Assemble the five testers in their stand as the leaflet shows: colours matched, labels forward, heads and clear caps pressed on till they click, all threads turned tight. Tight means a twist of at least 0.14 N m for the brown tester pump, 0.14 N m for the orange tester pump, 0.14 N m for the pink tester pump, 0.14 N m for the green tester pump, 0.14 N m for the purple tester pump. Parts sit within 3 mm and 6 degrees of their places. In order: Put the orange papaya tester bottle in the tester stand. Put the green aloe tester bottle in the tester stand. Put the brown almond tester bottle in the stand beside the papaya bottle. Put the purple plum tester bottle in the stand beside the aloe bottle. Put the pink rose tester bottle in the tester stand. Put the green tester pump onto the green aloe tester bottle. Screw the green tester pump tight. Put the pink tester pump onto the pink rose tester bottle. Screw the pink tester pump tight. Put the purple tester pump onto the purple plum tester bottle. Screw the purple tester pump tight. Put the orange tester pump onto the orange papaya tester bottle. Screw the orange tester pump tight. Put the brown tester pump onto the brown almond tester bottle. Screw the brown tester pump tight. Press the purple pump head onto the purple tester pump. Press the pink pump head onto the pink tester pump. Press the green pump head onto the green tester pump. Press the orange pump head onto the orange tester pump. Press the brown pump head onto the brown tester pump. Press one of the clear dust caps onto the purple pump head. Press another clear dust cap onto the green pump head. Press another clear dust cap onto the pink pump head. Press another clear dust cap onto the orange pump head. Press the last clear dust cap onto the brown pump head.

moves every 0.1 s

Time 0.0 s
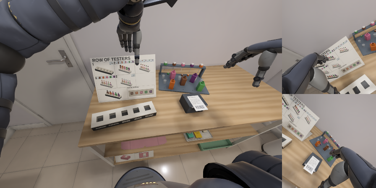C547 R595555327500600500480500598096t515488623i521606624m504606625r487607622l472604602e639560259 L496547348500600500520500402096t515512623i521394624m504394625r487393622l472396602e428523298 E489546

hold
R500498500 L500498500
R500493500e500493500 L500493500e500493500
R499486500e500486500 L500486500e500486500
R499480499e500480500 L500480499e500480500
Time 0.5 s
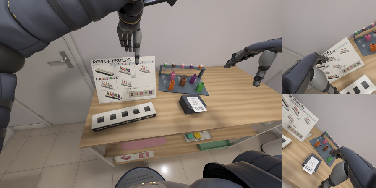C547 R595554327500600500480500598096t515488623i521606624m504606625r487607622l472604602e639561259 L496547348500600500520500402096t515512623i521394624m504394625r487393622l472396602e428524298 E489546

R500475499e500477502 L499475499e501477499
R500475500e500477502 L499475500e501477499
R500479500e500479501 L500478500e501479500
R500480500e500480500 L500480500e500480501
R500478500e500478500 L500478500e500478500
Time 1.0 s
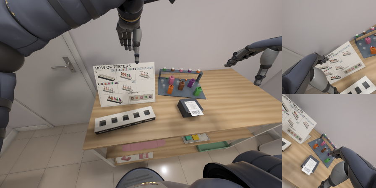C547 R595553327500600500480500598096t515488623i521606624m504606625r487607622l472604602e639560260 L496546348500600500520500402096t515512623i521394624m504394625r487393622l472396602e428524297 E489546

R500478499e500478500 L500478500e500478500
R500478499e500479500 L500479499e500479500
R500478500e500479501 L500479499e500479500
R500479500e500479500 L500479500e500479500
R499479500e500479500 L500479500e500479500
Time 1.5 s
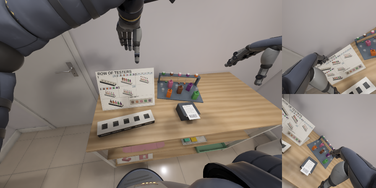C547 R595553327500600500480500598096t515488623i521606624m504606625r487607622l472604602e639560260 L496546348500600500520500402096t515512623i521394624m504394625r487393622l472396602e428523297 E489546

R499480500e500479499 L500480500e500480500
R500480500e500480500 L499480500e500480500
R500483500e500482498 L499483500e499482501
R500489500e500486496 L500489500e498486501
hold
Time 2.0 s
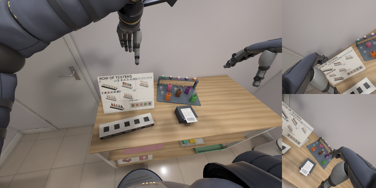C547 R595554327500600500480500598096t515488623i521606624m504606625r487607622l472604602e639560259 L496547348500600500520500402096t515512623i521394624m504394625r487393622l472396602e428523298 E489546

hold
hold
hold
hold
B499500499
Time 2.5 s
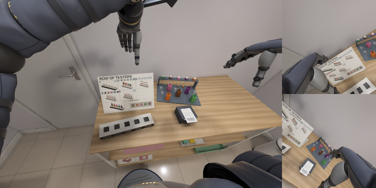C547 R595555327500600500480500598096t515488623i521606624m504606625r487607622l472604602e639560259 L496547348500600500520500402096t515512623i521394624m504394625r487393622l472396602e428523298 E489546

B495500495
B489500488
B482500480
R502499495 B474501472
B467501465
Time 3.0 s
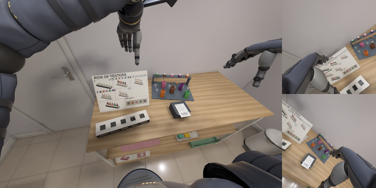C547 R595555327500600500480500598096t515488623i521606624m504606625r487607622l472604602e638560262 L496547348500600499520499402096t515512623i521394624m504394625r487393622l472396602e427523297 E489546

B461501459
L501498497 B455502453
R500499498 B449503445
B444503440
B439503437
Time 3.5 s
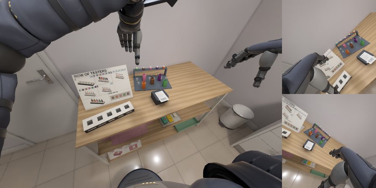C547 R595555327500600500480500598096t515488623i521606624m504606625r487607622l472604602e639560258 L496547348500600499520499402096t515512623i521394624m504394625r487393622l472396602e428523297 E489546

L501499496 B435504433
B432505428
B430505426
B428505426
B427505424
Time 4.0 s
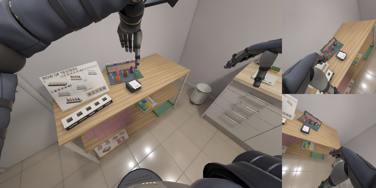C547 R595555327500600500480500598096t515488623i521606624m504606625r487607622l472604602e636560266 L496547348500600500520500402096t515512623i521394624m504394625r487393622l472396602e425523299 E489546

B426506422
L498499499 B426506423
B427505425
B429505428
B432505428
